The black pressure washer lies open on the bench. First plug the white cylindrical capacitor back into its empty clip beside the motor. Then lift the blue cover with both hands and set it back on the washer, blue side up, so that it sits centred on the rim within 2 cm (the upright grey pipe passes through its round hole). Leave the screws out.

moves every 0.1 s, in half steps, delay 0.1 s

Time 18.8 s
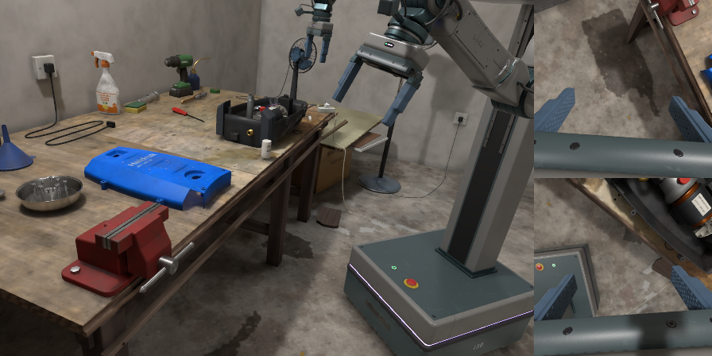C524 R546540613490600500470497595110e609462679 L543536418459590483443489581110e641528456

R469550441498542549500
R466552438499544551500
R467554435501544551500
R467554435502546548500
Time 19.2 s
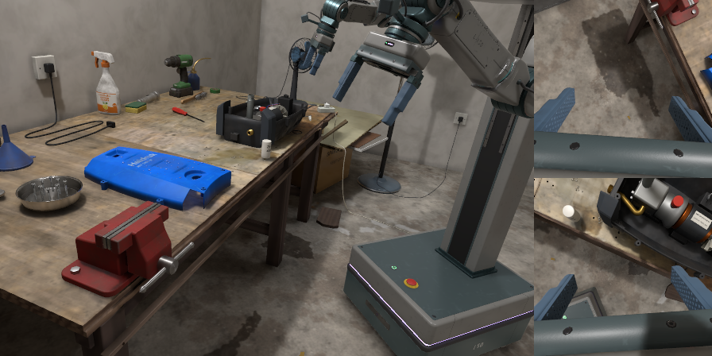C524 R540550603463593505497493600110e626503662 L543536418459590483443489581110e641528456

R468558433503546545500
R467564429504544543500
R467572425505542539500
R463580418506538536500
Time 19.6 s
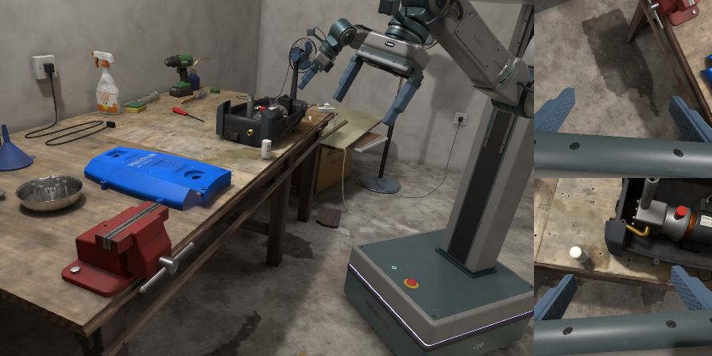C524 R534561592444581519525495597110e642531626 L543536418459590483443489581110e641528457

R459588419504530530500
R455598427504518524500
R449604439503510520500
R445612451503504516500
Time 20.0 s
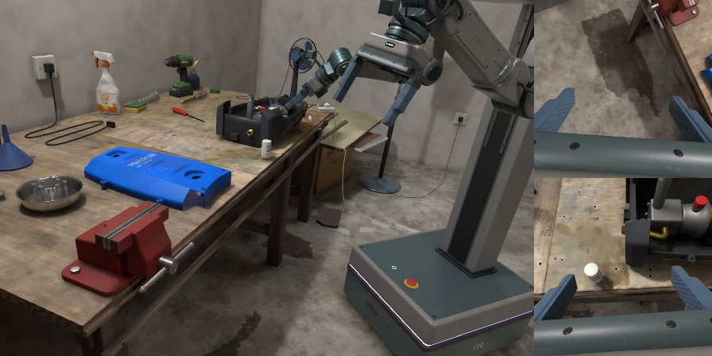C524 R526578579436571530540497592110e645538597 L543536418459590484443489581110e641528457

R443614458502500512500
R441616464501498510500
R446606468499498509500
R455588475498498507500
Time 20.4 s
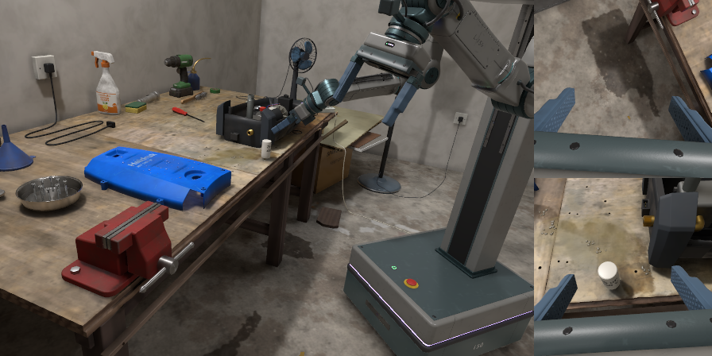C524 R516597572431566531540499591110e635539587 L543536418459590483443489581110e641528457

R471558483499496504500
R487530492
hold
hold
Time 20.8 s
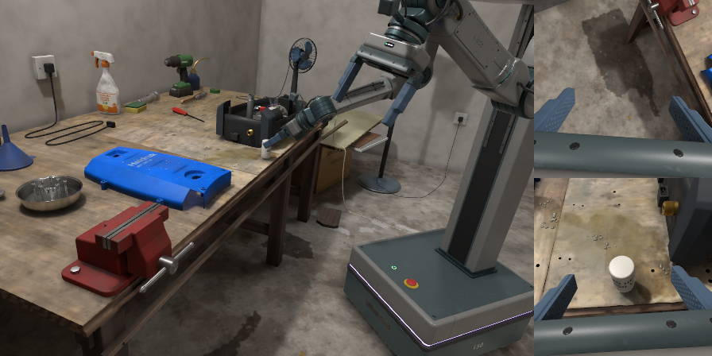C524 R512605570430564530539500592110e630539584 L543536418459590483443489581110e641528457

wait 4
R501496502
hold
hold
hold
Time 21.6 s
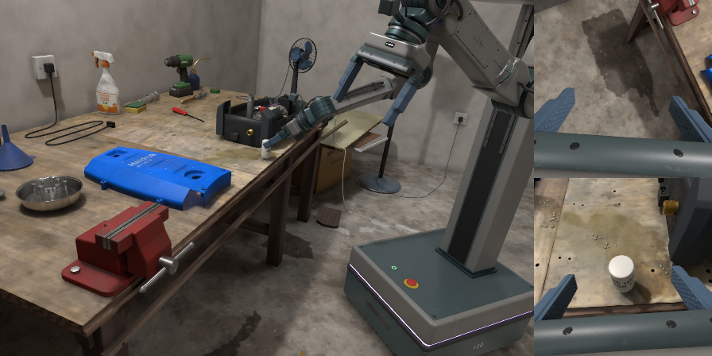C524 R512605570430564530539500592110e630539584 L543536418459590483443489581110e641528457

R487510507500502500460
R473522514500502500460
R462532518501502502460
R462532518
R469526513
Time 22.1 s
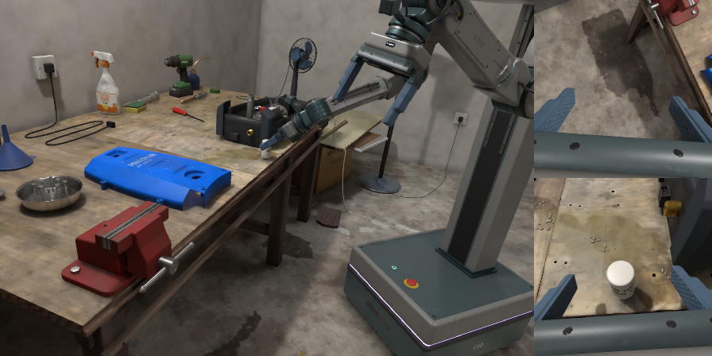C524 R507609572430564531540500592110e623538584 L543536418459590484443489581110e641528457

R480516509
R491506505
hold
R500498500500500500460
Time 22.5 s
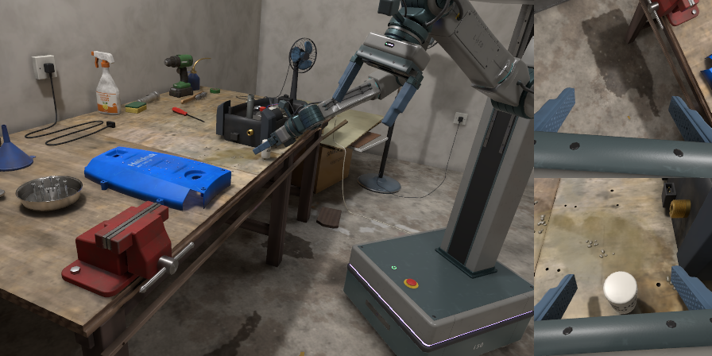C524 R503613574430564531540500592098e619537584 L543536418459590483443489581110e641528457

R500498500500500500460
R500498500500500500460
R500496500500500500460
R502496499500500500468
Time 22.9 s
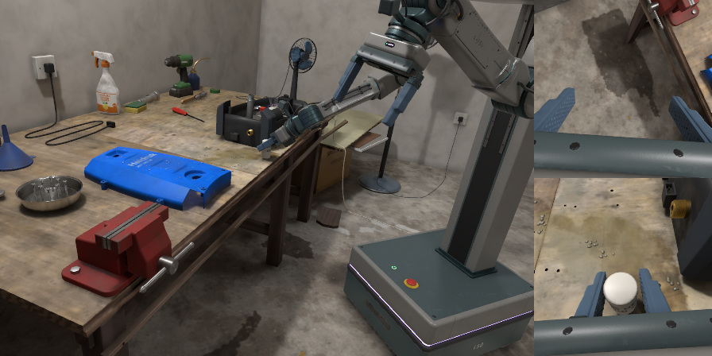C524 R503613574430564531540500592031e619537584 L543536418459590484443489581110e641528457

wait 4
R502496499
hold
hold
R501472504
R502444506
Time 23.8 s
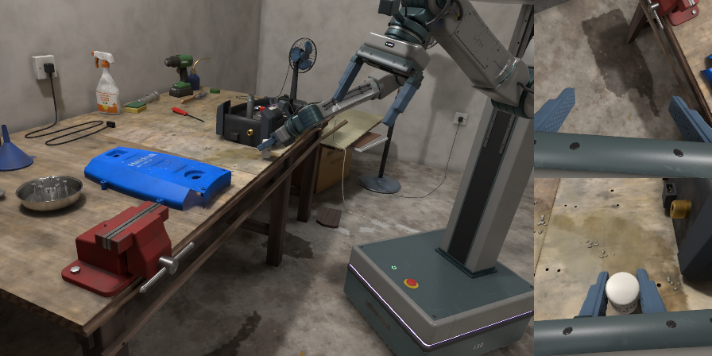C524 R503612573430564531540500592031e619537584 L543536418459590483443489581110e641528457

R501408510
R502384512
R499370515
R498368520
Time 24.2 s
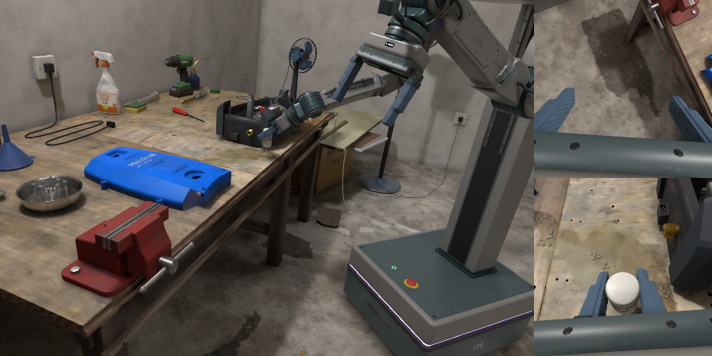C524 R503597575430564531540500592031e625538589 L543536418459590484443489581110e641528457

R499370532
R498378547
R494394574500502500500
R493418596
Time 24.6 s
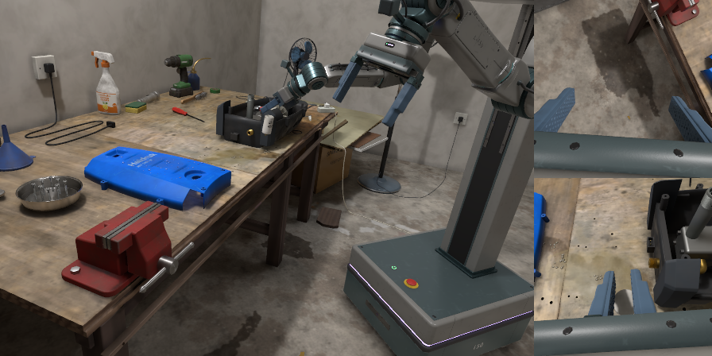C524 R503575581430564531540500592000e626537599 L543537418459590484443489581110e641528457

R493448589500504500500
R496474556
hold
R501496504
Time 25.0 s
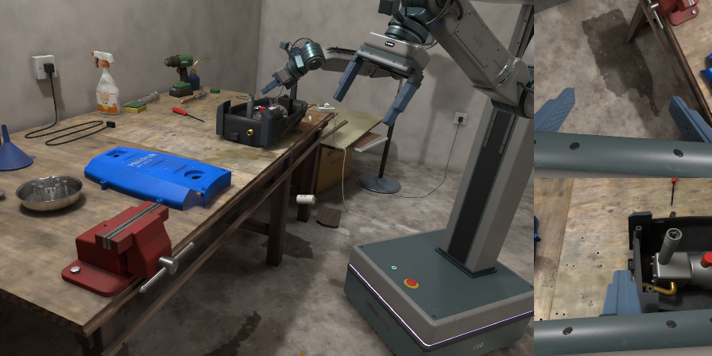C524 R501567594430565532541500591000e624535611 L543536418459590483443489581110e641528457

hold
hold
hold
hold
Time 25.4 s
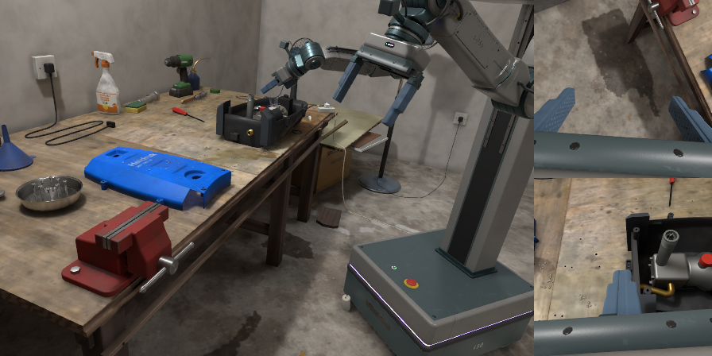C524 R501567594430564532542500591000e624534611 L543536418459590484443489581110e641528457

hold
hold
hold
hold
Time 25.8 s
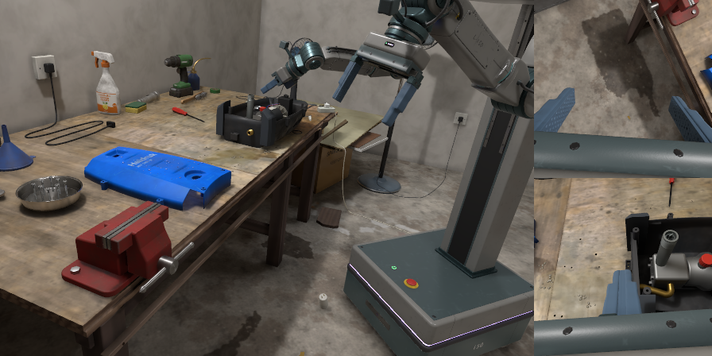C524 R501567594430564532542500591000e624535611 L543536418459590483443489581110e641528457

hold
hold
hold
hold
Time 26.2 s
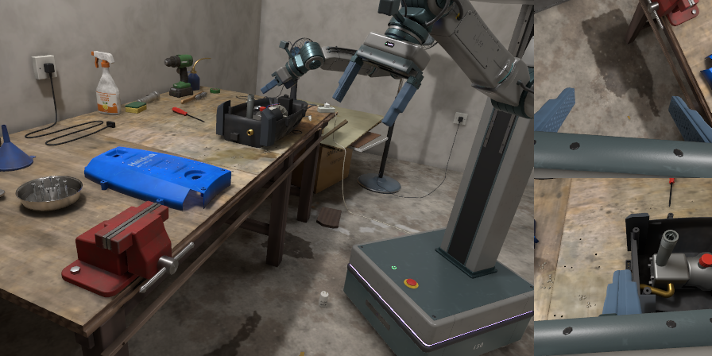C524 R501567594430564532542500591000e624535611 L543536418459590483443489581110e641528457

hold
hold
R528502490496498489540
R556506478490498476540
R589512465484496461540
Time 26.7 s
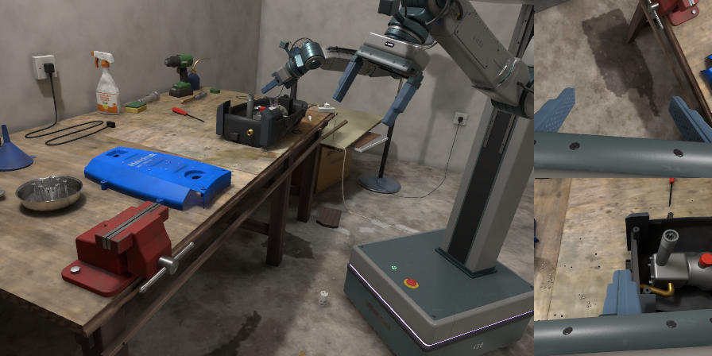C524 R504567594432567531541499591000e625535612 L543536418459590483443489581110e641528457

R611516455480494450540
R626522448478492444540
R631526446478492442524
R631530446478494442500
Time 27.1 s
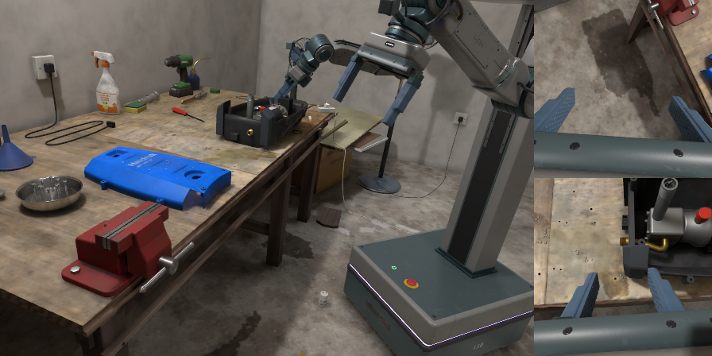C524 R522571586454586520538499593070e630535613 L543536418459590483443489581110e641528457

R631534446478494442500
R629538446478494442500
R626538449478494444500
R610534457481494452500
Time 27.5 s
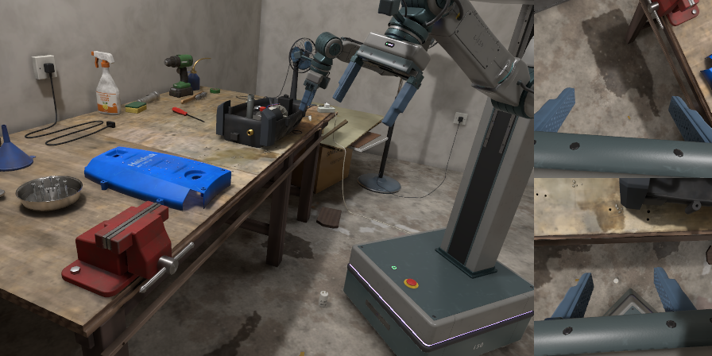C524 R544577577484599507534499594070e634536611 L543536418459590483443489581110e641528457

R587526465484496461500
R554516479489498474500
hold
hold
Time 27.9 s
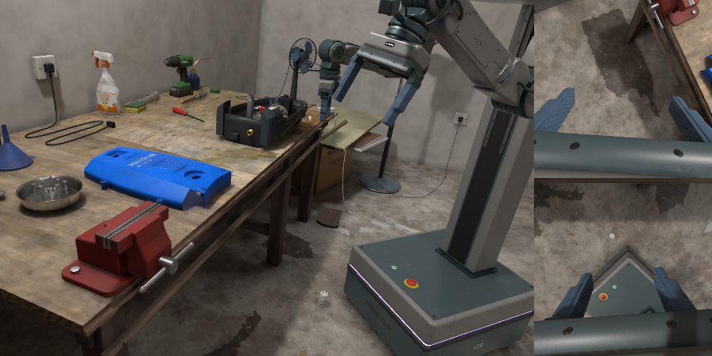C524 R558582571506600498531500595070e637536610 L543536418459590483443489581110e641528457

R504498499
hold
R506500500
R525510504497502492500
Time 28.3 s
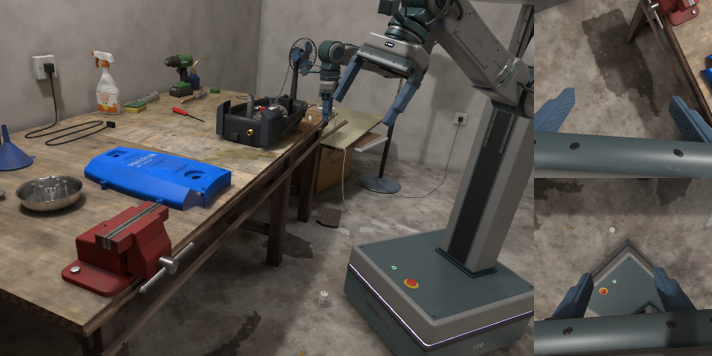C524 R558582571507600498531500595070e637536610 L543536418459590483443489581110e641528457

R548522509495504485500
R566532513492506477500
R575538514491508475500
R577538513489508474500
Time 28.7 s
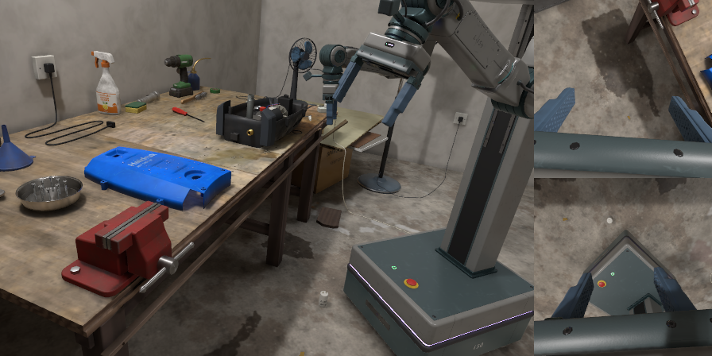C524 R566586573516599494534500594070e641535614 L543536418459590484443489581110e641528457

R577538513489508474500
R574536512491508475500
R565532511492508477500
R545520508
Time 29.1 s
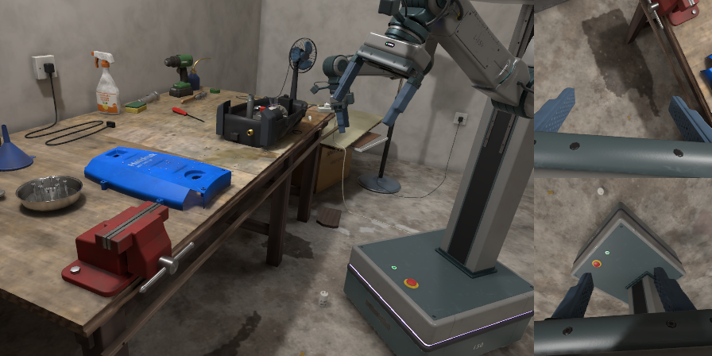C524 R579593575530595487538500592070e646533619 L543536418459590483443489581110e641528457

hold
hold
hold
hold
R502498499 L502500499
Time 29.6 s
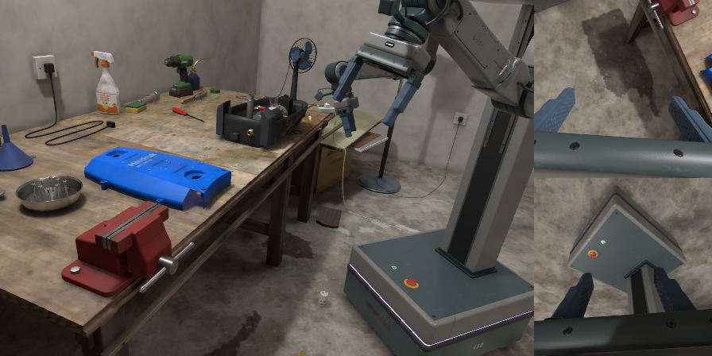C524 R583595576534593485540500592070e647533620 L543536418459590483443489581110e641528457

R502504499 L502504499
R502510499e497514499 L502510499e498512501
R502520499e498524501 L502518499e497522499
R502528499e496534501 L503526501e497532499
R502534499e498540501 L503534501e497538499
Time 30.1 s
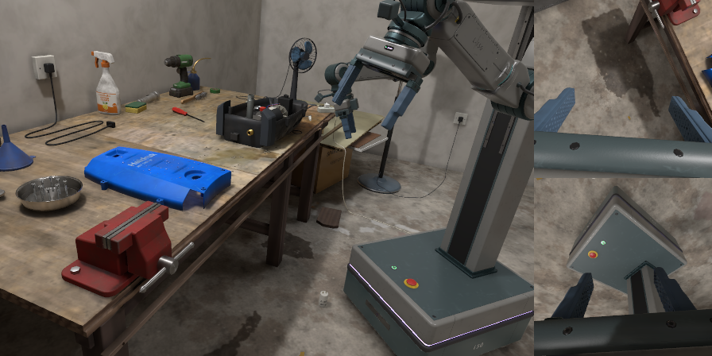C524 R583598575534593485540500592070e647536620 L543539418459590483443489581110e641531457

R501542502e496546501 L503542501e498546501
R503550501e497552499 L502550499e500550500
R502556499e497554497 L502556499e500552500
R502560499e498554494 L502560499e503554501
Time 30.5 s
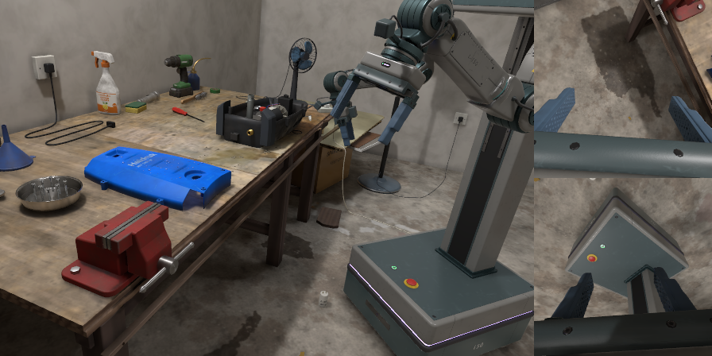C524 R583606576534593485540500592070e647544620 L543547418459590483443489581110e641540457

R500558500e497554497 L502558499e503554501
R502556499e497554499 L502556499e500554500
R502552499e497554499 L502552499e500552500
R502550499e497552499 L503550501e500552500
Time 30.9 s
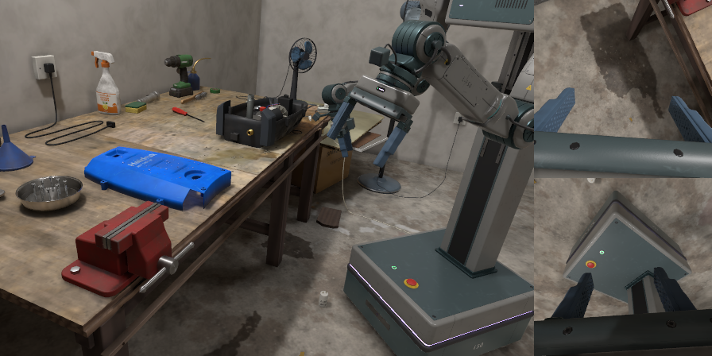C524 R583616575534593485540500592070e647554619 L543558418459590483443489581110e641549457

R502548499e497552499 L503548501e500550500
R502550499e497552499 L503550501e500550500
R500548500e498552501 L502548499e497550499
R500550500e498552501 L502550499e499552498
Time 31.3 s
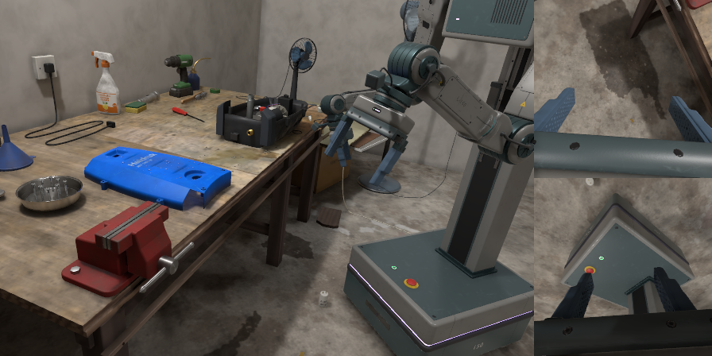C524 R583625575534593485540500592070e647563619 L543567418459590483443489581110e641558457

R500548500e498552501 L502548499e497552499
R502550499e497552499 L502550499e500552500
R502550499e497552499 L502548499e498550501
R503548501e498552501 L502548499e498550501
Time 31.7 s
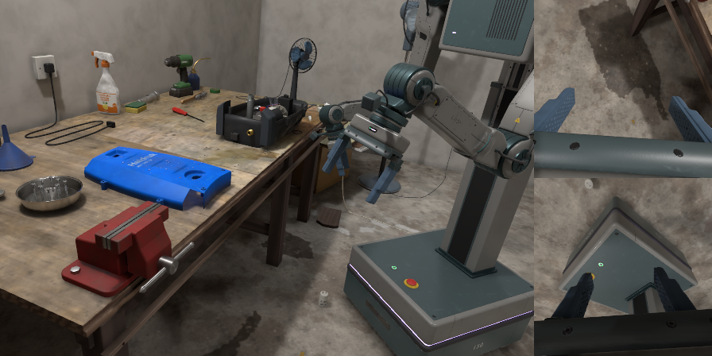C524 R583634575534593485540500592070e647572619 L543576418459590483443489581110e641567457

R503548501e498552501 L502548499e497550499
R502546499e498552501 L502546499e497550499
R502550499e497552499 L502550499e500552500
R500550500e497552499 L503550501e498552501
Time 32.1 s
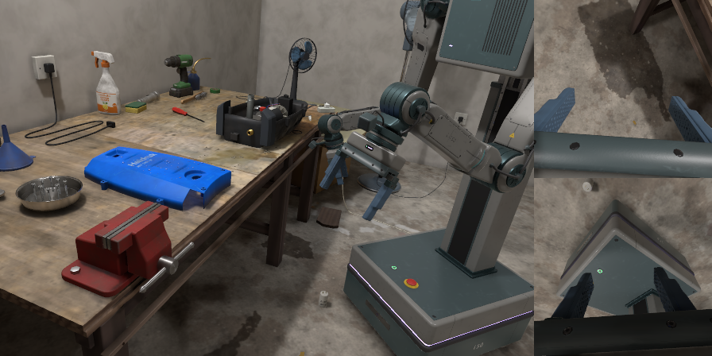C524 R583643575534593485540500592070e647581619 L543585418459590483443489581110e641576457

R500550500e497552499 L503550501e498552501
R500548500e498552501 L501548502e498550501
R502550499e497552499 L500550500e498550501
R502550499e497552499 L500550500e498550501
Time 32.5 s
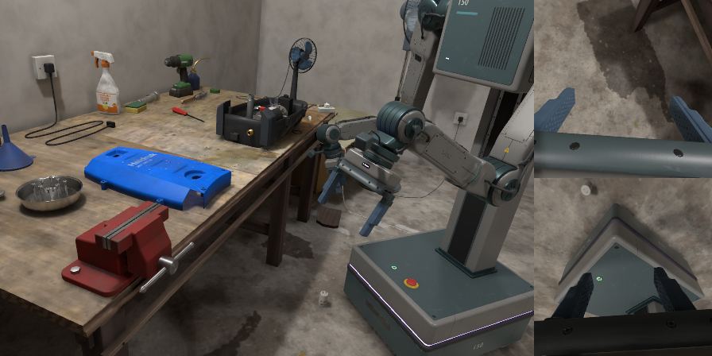C524 R583652575534593485540500592070e647590619 L543594418459590483443489581110e641585457

R502548499e498552501 L502548499e499550498
R500550500e498552501 L502548499e500552500
R501548502e498552501 L502546499e499552498
R501550502e498552501 L502548499e500552500
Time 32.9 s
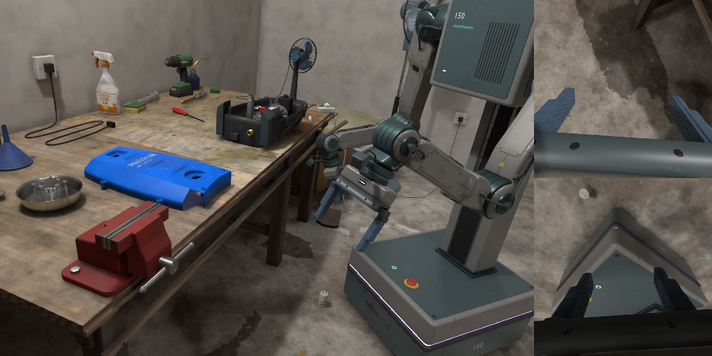C524 R583661575534593485540500592070e647599619 L543603418459590483443489581110e641594457

R502550499e498552501 L502550499e500552500
R502550499e497552499 L502550499e500552500
R502550499e497552499 L502550499e500552500
R500548500e498552501 L502548499e498550501
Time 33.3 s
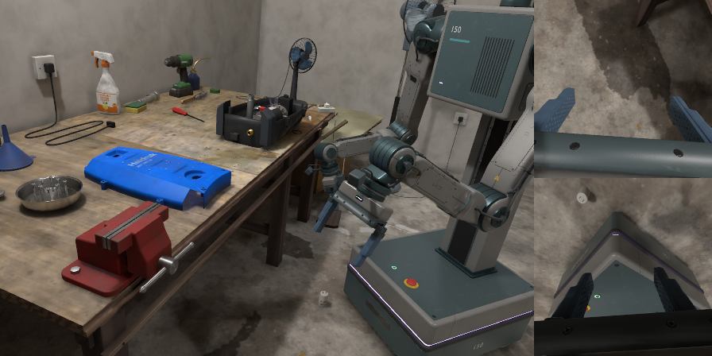C524 R583670575534593485540500592070e647608619 L543612418459590483443489581110e641603457

R500548500e498552501 L501548502e498550501
R500548500e498552501 L501548502e498550501
R502550499e497552499 L501550502e500552500
R502550499e497552499 L502550499e500552500
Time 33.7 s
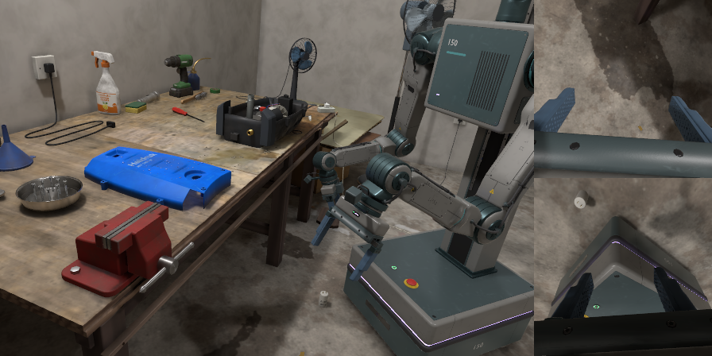C524 R583679575534593485540500592070e647617619 L543621418459590483443489581110e641612457

R502550499e497552499 L502550499e500552500
R500550500e498552501 L502550499e499552498
R500546500e498552501 L502546499e497552499
R500540500e497552503 L502540499e495550498
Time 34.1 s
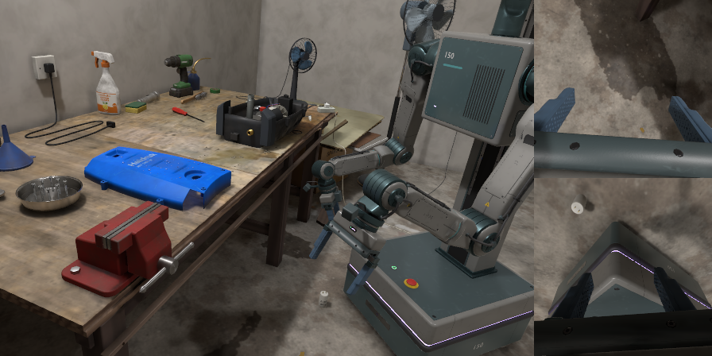C524 R583688575534593485540500592070e647626619 L543630418459590483443489581110e641621457

R500532500e498546505 L500532500e495544498
R503524501e499534503 L500524500e496534499
R503516501e498522501 L500516500e497520499
R500508500
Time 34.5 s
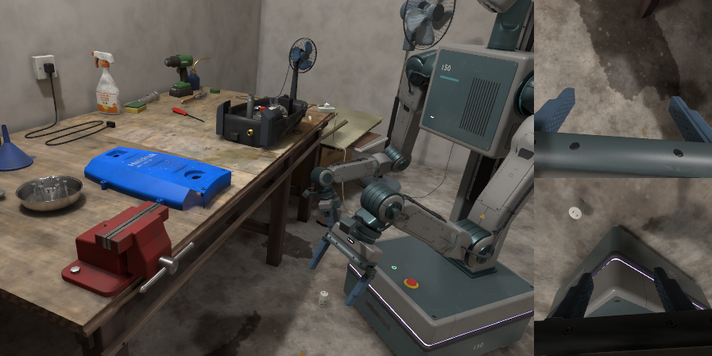C524 R583694575534593485540500592070e647632620 L543636418459590483443489581110e640628456

R500504500
hold
hold
hold
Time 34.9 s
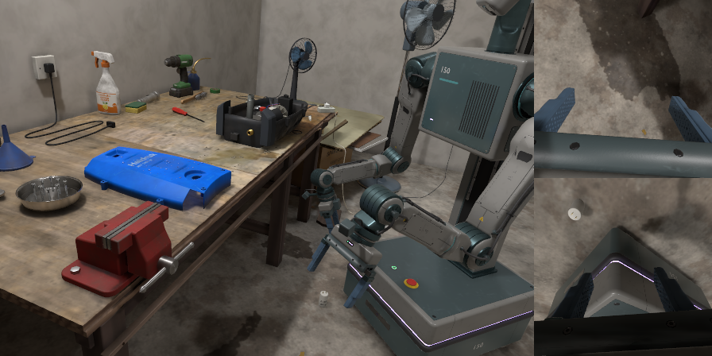C524 R583695576534593485540500592070e646633620 L543636418459590483443489581110e640628456

R500502500 L502502499
R500512500e497514499 L502512499e500514500
R500528500e498532501 L502528499e500532500
R502546499e497548499 L503548501e500548500
R502560499e499554496 L500560500e503554501
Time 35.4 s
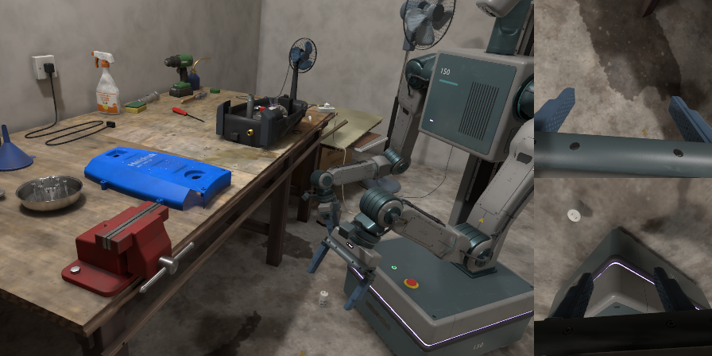C524 R583698575534593485540500592070e646637620 L543640418459590483443489581110e641632456

R502562499e499554496 L500562500e503554503
R500556500e499552496 L500556500e503552501
R500550500e497552499 L503550501e501552502
R500546500e498552501 L503546501e498552501
